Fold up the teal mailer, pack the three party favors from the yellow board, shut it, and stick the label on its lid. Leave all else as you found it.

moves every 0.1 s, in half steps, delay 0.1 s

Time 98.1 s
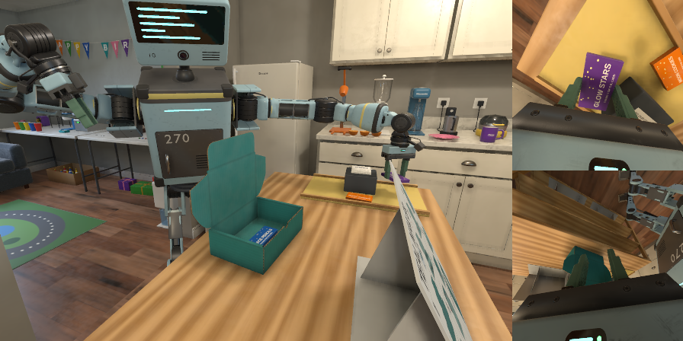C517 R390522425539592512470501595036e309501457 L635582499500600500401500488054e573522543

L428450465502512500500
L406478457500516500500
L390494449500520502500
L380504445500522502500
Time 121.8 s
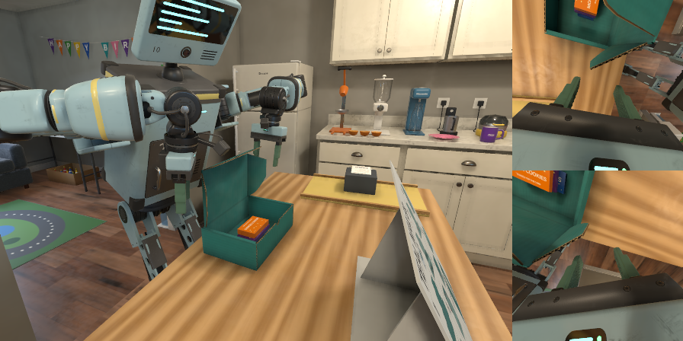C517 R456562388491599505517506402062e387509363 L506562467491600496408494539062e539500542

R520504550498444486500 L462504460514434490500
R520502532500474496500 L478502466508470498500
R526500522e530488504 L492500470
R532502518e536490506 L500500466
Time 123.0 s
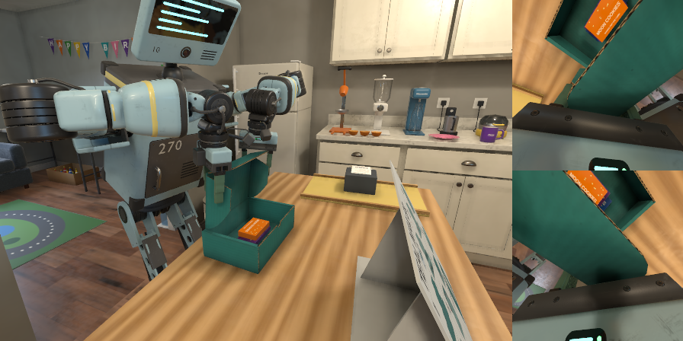C517 R471564403491599505547509412062e406508366 L500563447491599505400491502062e533498514

R530516482512500518500 L530516482512500518500e498524482
R528520482512500518500 L528520480512500518500
R526524482512500518500 L528524482510500518500
R526526484512500518500 L526528482510500516500
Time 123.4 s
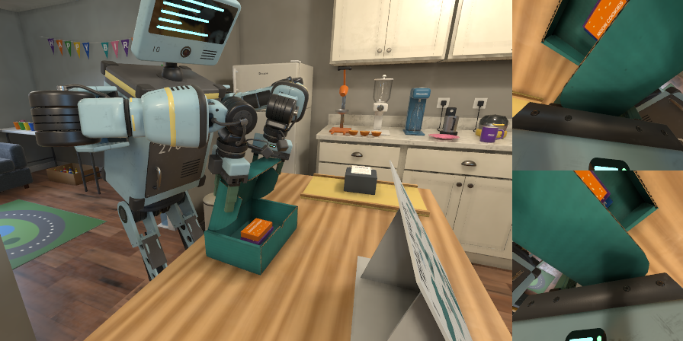C517 R478567399478597513545522414062e415511369 L506567443477597513403477501063e533503511

R524528486510498516500 L524530486510500516500
R520528486510498516500 L522532486510500514500
R516528488508500512500 L520532488508500508500
R514528492 L514534492
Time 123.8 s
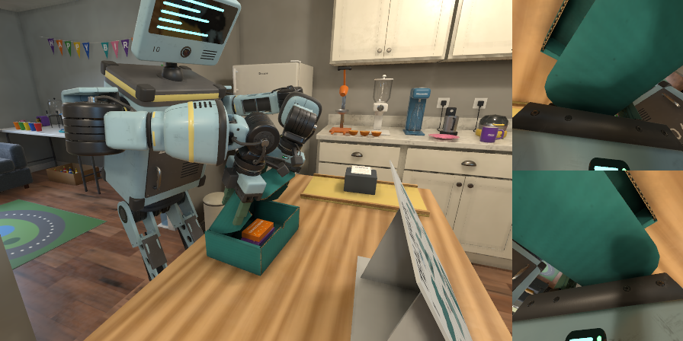C517 R482573396466592521542534416063e424516373 L511572440465591520407464499063e531511506

R508522496 L508528494
L504518498
hold
R500502500
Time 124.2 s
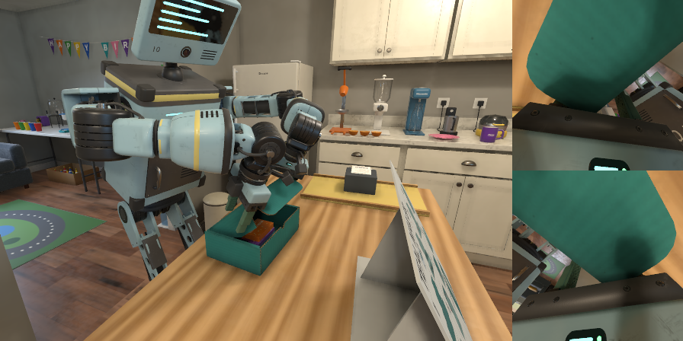C517 R484576395465591522541536416063e427519375 L512575439464591521407464499063e531515503

hold
R488490494492514490500
R470470484484536474500e410468453
R458454486480552462500e374460445
R464462498484546466500e396468463
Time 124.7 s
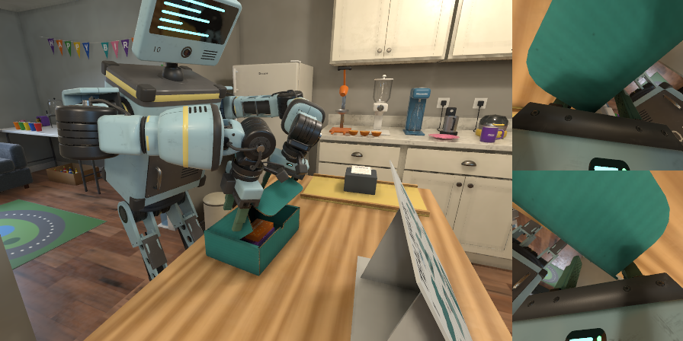C517 R482575394472594521536531412062e418516370 L512575439464591521407464499063e531515504

R482482504492524482500e446486484 L498504500500500498500
hold
L502504500
hold
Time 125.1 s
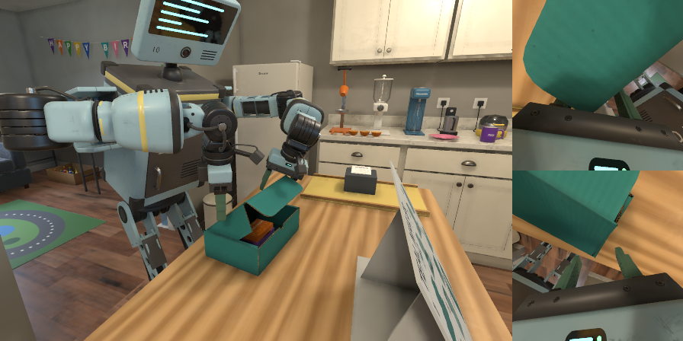C517 R476569394495599516517516403062e404512365 L512576439464591521407464499062e531515504

hold
R492490520490528480500 L500500500500500500500
R486478538480554462500
R492480546476562456500
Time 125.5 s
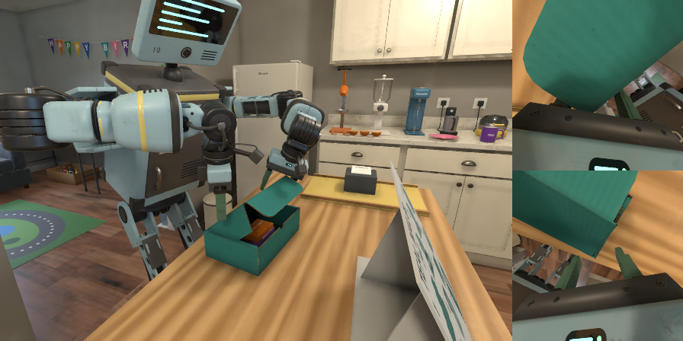C517 R476569394497599515515515402062e401511364 L512576439465591521407464499062e531515504

R506494546478560460500
R520506546482556462500e522508502
R530514552482552462500e564524513
R540522558486546468466
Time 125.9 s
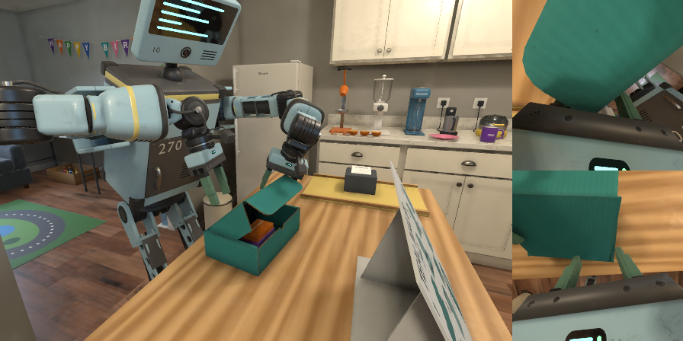C517 R476566405533594489469500405062e398510364 L512575439465591521407464498062e531515504

R556536558492526480500
R560546546
R540538520
R518522500 L506490498498500494500
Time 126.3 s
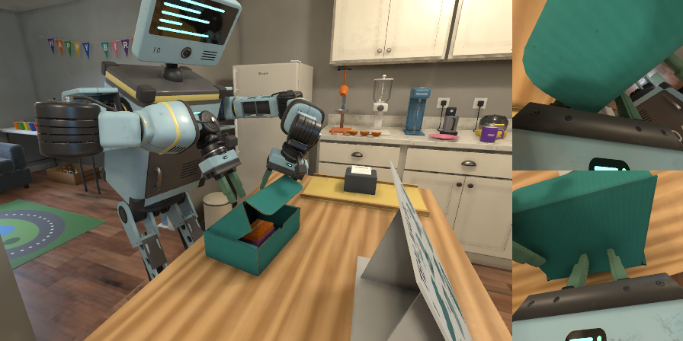C517 R487573417543586474450500414028e417516369 L512576439464591521407464499062e531515504

R506512494502500500500 L526456496488500480500
R506512494 L546424486480498468500
L550420458478498464500e488432500
L545440426478498462460e470442472
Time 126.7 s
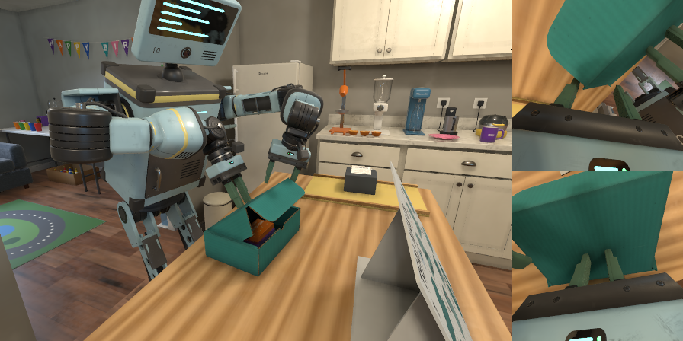C517 R490576417544586474449500414028e419518370 L517567438477596514403476500062e532508507

L539472400476498460460
L539502390476498462460
L539532392480500470460
L535556408488500478469
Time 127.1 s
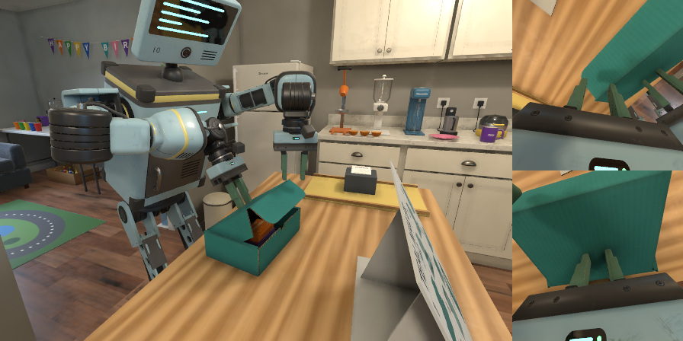C517 R490576417544586475450500414028e419518370 L525559422502600499400502501038e524501497

L523580436
L504586466498500498500e476550466
L484564496502500506500
L470536514504500510500
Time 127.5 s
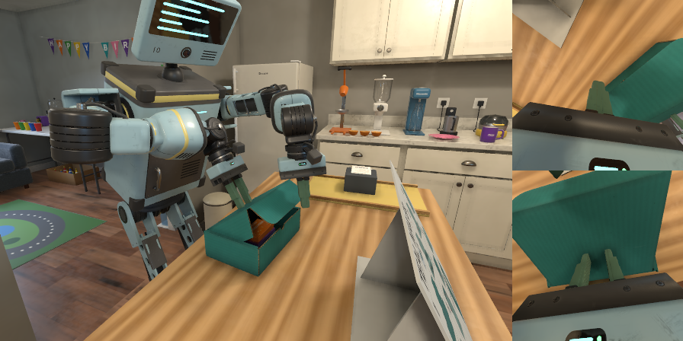C517 R490576417544586475450500414028e419518370 L532573405514599492401514500000e516511485

L468530520506500514500
L468532520510500516500
L470526518510500514500
L472520516508500512500
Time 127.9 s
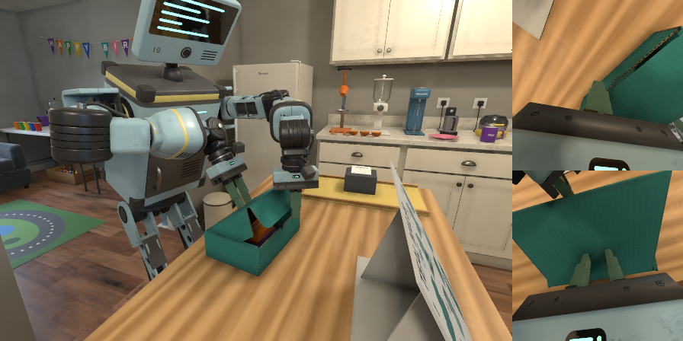C517 R490576417544586474450500414028e419518370 L525580408505600497400505501000e517515486

L474512514
L480508512
L488504508
hold
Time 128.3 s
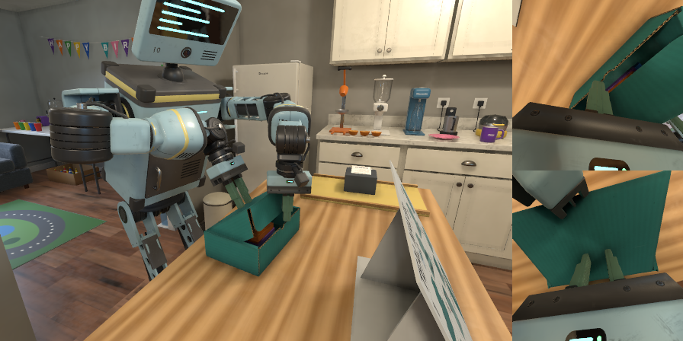C517 R490576417544586475450500414028e419518370 L520583411500600500400500501000e518517487

hold
R502508496
R506512494 L500500498
R508516494
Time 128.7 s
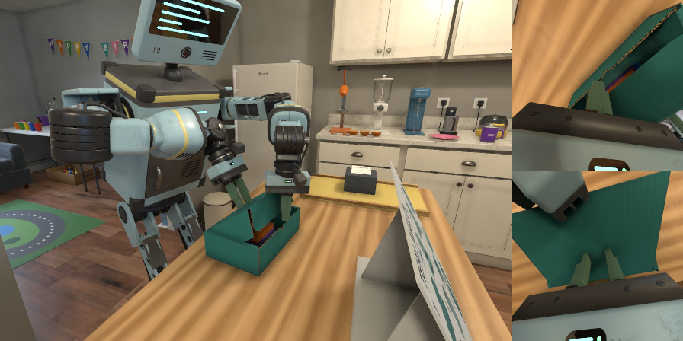C517 R490577417544586475450500414028e419518370 L520584412500600500400500501000e519517487

R506516494 L502500496
R506518494 L506500494
R506520494 L510500494
R506520494 L512500492
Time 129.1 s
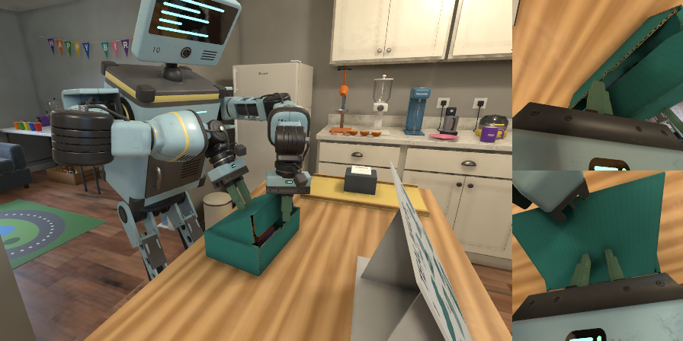C517 R491578416544586474449500414028e420520370 L520584411500600500400500501000e518517487

R506522494 L516496496
R504522494e502504500 L532478518e516482518
R504524494 L548460544e540464546
R502520496 L551458568e555462572
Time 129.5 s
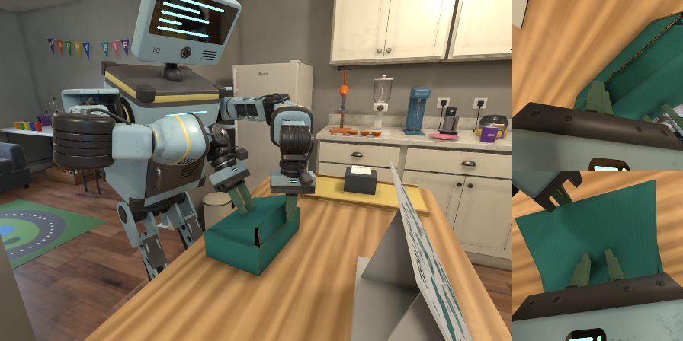C517 R492581416544586475450500414028e420521371 L524582412500600500400500501000e518516487

R502518496 L541466580e555464582
R502516498 L537468586
R502516498 L535470588500500500500
R500514498 L537472588
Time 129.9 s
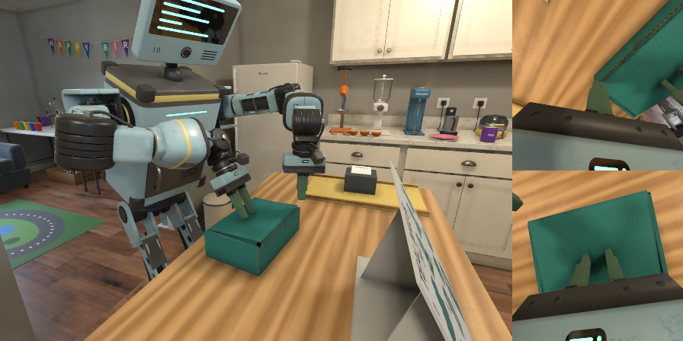C517 R492584415544586475450500414028e420522371 L533574428500600500400500501000e530508504

R500512498 L535474582
L522484550
L508494516
hold
